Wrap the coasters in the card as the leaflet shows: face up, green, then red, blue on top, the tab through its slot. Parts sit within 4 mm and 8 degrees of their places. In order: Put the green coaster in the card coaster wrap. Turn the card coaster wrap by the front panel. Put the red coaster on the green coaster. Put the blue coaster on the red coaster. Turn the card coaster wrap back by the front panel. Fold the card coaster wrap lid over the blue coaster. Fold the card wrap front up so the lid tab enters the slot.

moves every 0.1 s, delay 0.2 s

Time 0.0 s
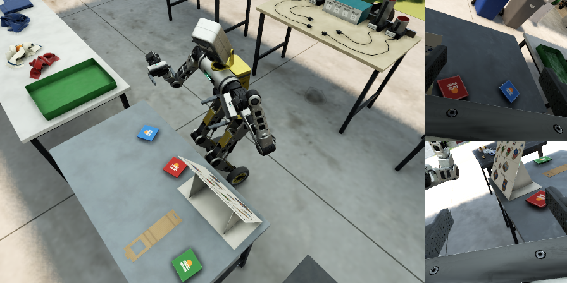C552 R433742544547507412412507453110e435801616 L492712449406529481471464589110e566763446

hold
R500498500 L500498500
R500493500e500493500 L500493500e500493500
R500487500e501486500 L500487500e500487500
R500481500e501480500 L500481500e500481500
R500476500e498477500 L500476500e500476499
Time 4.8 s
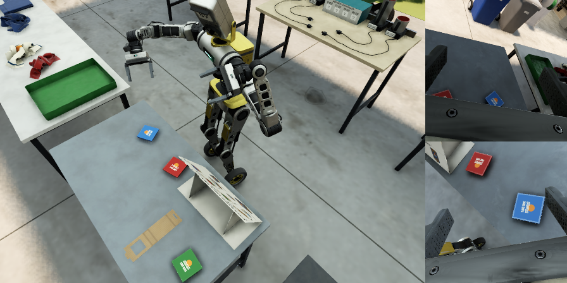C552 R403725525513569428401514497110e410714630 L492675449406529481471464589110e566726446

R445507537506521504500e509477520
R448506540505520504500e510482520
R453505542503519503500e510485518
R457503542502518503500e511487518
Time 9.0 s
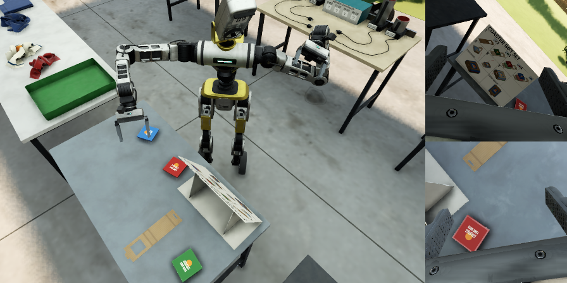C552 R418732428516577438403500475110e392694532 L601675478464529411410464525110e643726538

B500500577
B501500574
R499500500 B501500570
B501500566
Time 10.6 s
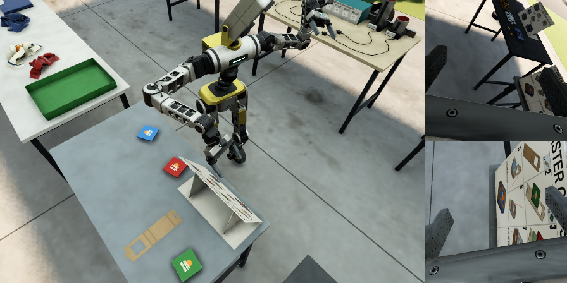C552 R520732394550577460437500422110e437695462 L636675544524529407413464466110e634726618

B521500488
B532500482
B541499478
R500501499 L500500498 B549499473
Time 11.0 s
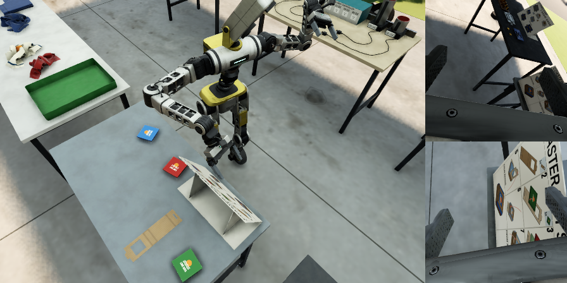C552 R519732391549576458435500424110e437695460 L638674539523529407413464467110e638726612

R499501499 B555499469
L500500498 B561498466
B565498464
B568497462
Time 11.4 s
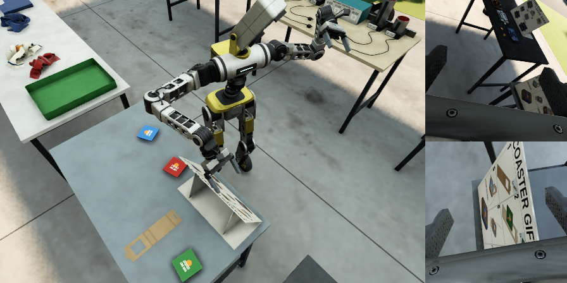C552 R516732374546576455430500429110e440695449 L646674512516529406410464474110e651726586

B569497461
B569497461
B568498462
B565498463
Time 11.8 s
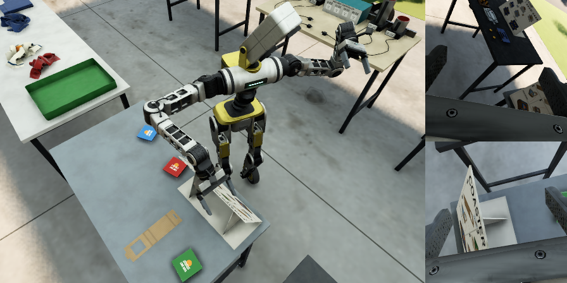C552 R509732350541576450422500437110e441695434 L654674473505529405408464484110e667726546

B560498466
B554498470
B546499474
B538499478
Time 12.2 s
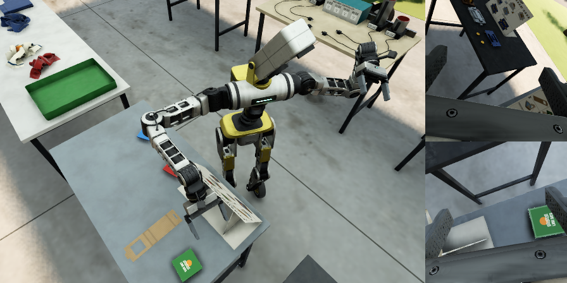C552 R499732328535577446416500446110e441695419 L657675434494529405407464494110e678726505

R500499501 B529500483
R501499501 L500500502 B520500489
R501499501 B510500495
hold
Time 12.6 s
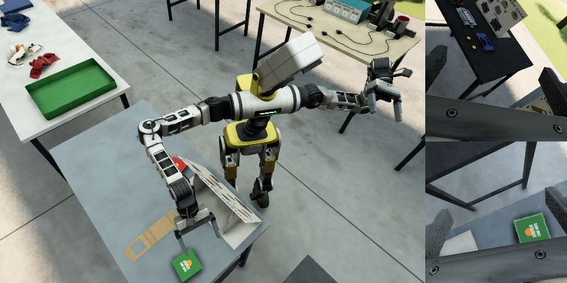C552 R492732316531577444413500452110e440695410 L656675412488529405407464500110e682726480

hold
hold
L500500500
hold
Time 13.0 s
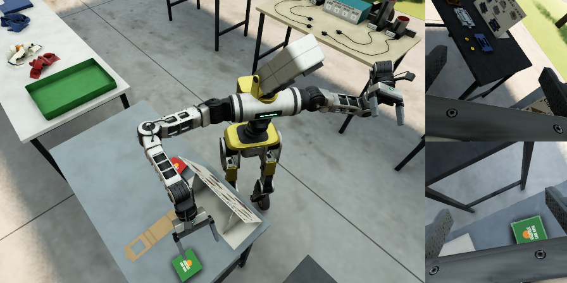C552 R491732313531577443412500453110e440695408 L656675407487529405407464502110e683726476

hold
R495515502501499500500
R489531504501498501500
R484543505502498501500
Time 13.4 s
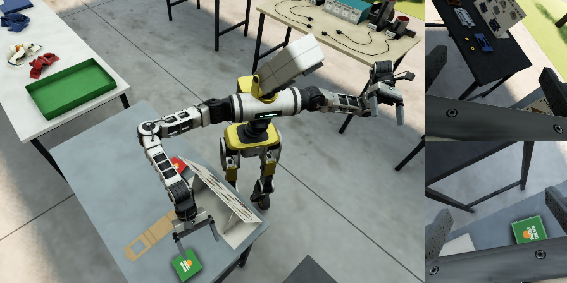C552 R491732313531576443412500453110e440695408 L656675407487529405407464502110e683726476

R483547506502497501500
R481549506502497501500
R481550506502497502500
R481550506502498502500
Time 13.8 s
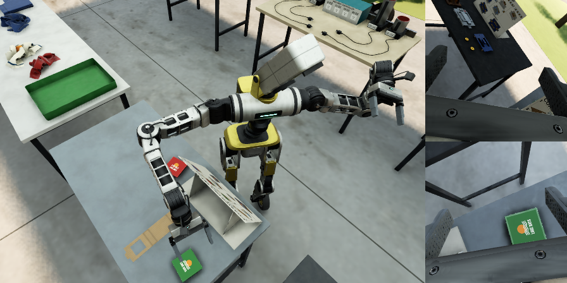C552 R485748315531578446413500450110e438700410 L656675407487529405407464502110e683726476

R482550506502498501500
R482549506502497501500e502509495
R483548506502497502500
R485541505502498502500
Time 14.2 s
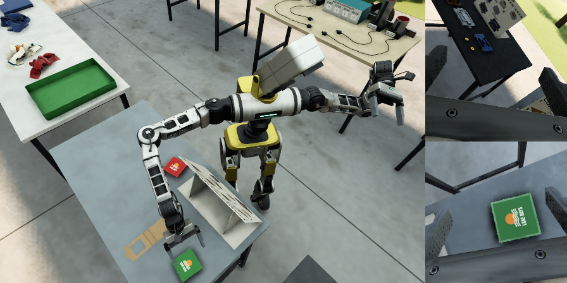C552 R478767318531580450415500447110e438705411 L656675407487529405407464502110e683726476

R488532505502498501500
R493517502
R498506501
hold
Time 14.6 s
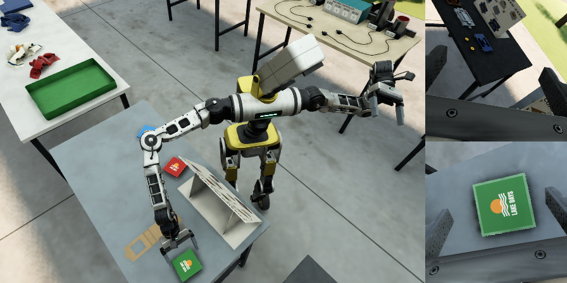C552 R471787321532583454418500443110e439709409 L656675407487529405407464502110e683726476

hold
R503513496
R505525492
R507530492
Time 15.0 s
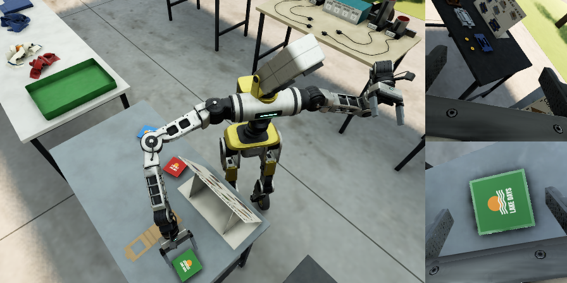C552 R471789321532583454418500443110e440710408 L656675407487529405407464502110e683726476

R506526493
R503522496
R501517497
R500516499
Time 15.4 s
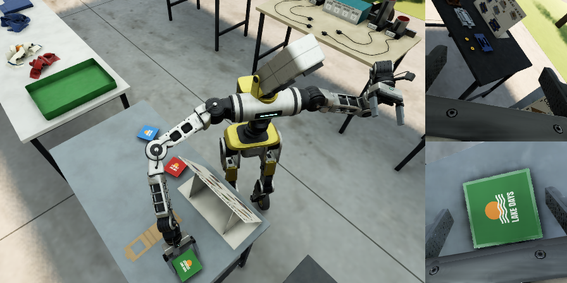C552 R473799318532583454418500443110e444716403 L656675407487529405407464502110e683726476

R501514500
R500509500
R500503500
hold
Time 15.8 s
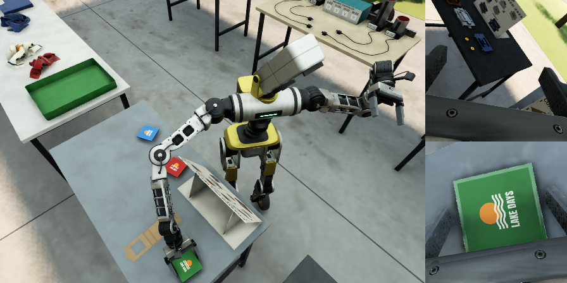C552 R473807317532583454418500443110e447720401 L656675407487529405407464502110e683726476

R500500500500501500478
R500500500
hold
hold
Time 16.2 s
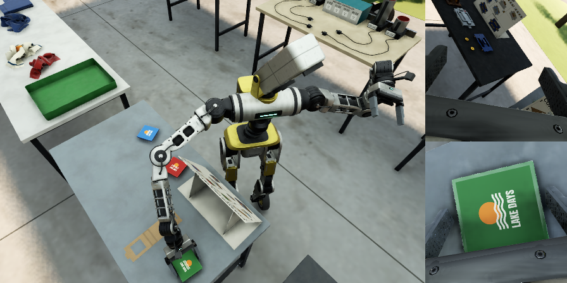C552 R473808317532583454417500444110e447721401 L656675407487529405407464502110e683726476

hold
hold
R499484500
R498471501500501501500
R496472503500507501500
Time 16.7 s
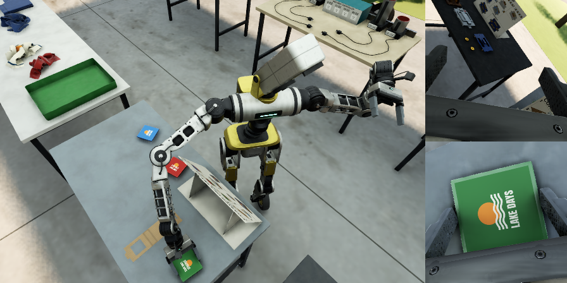C552 R473808317532583454417500444099e447721401 L656675407487529405407464502110e683726476

R494484505500514500500
R492493506500518500500e496480501
R491498507500519500500e498484500
R491499507500519500500e496493505
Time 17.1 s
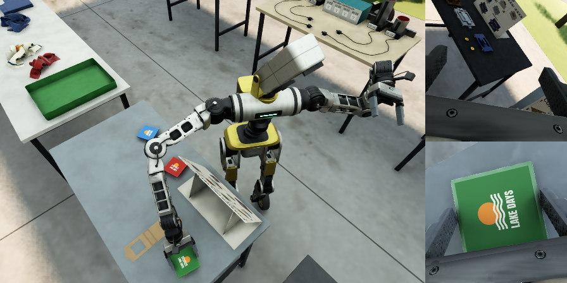C552 R471798319524583450410499456099e443712403 L656675407487529405407464502110e683726476

R491500507500519499500e494504508
R491501507500520500500
R491500507500520500500
R491499507499520500500
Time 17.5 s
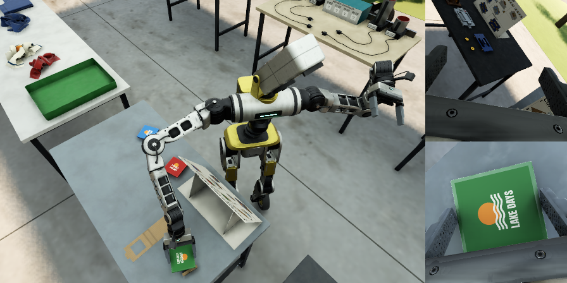C552 R468798321512583446402500478099e441709405 L656675407487529405407464502110e683726476

R490500508500520500500
R490500508500520500500
R491500508500520500500
R491500509500520500500
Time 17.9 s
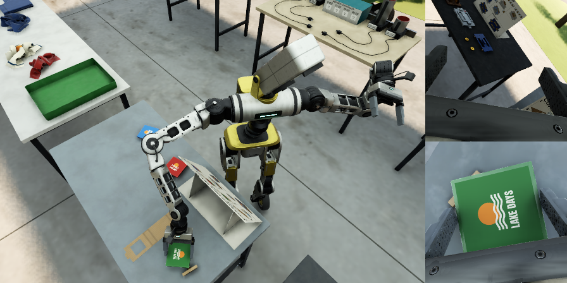C552 R464798325493583445401499511099e440711408 L656674407487529405407464502110e683726476

R492500509500519500500
R492500509500519500500
R491501509500519500500
R491500509500520500500
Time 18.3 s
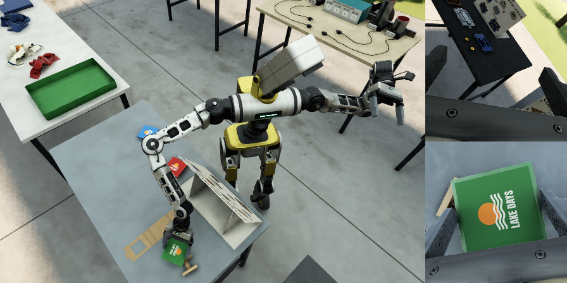C552 R460798329478583449408499539099e440712408 L656675407487529405407464502110e683726476

R491500510500520500500
R492500510500519500500e505499493
R492500510500519500500
R492500510500520500500
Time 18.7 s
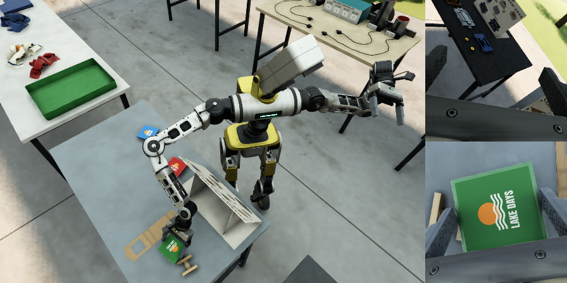C552 R456798332465583456421500561099e441713406 L656675407487529405407464502110e683726476

R492501511501520500500
R492500510500519500500
R492500510500519500500
R493500511500519500500
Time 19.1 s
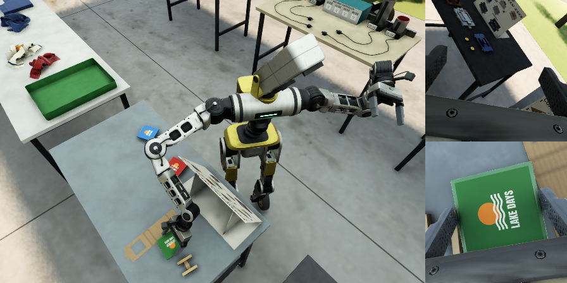C552 R453798337453583470445500583099e443713404 L656675407487529405407464502110e683726476

R493500510500519500500
R493500511500520500500
R493500511501520500500
R494500510501519500500
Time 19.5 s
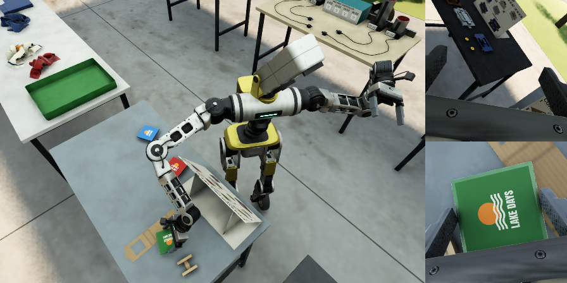C552 R449798342447583484471500596099e445715402 L656675407487529405407464502110e683726476

R494500510500519500500
R494500511500519500500
R494500511500519500500e504499495
R494500511500519500500
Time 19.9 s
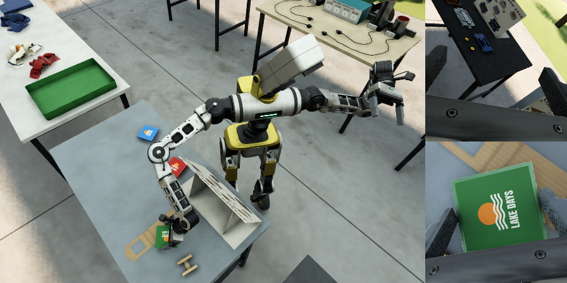C552 R447798346444583500499500600099e446716400 L656675407487529405407464502110e683726476

R494499510500520500500
R494500511500520500500
R495500511500519500500
R495500511500519500500
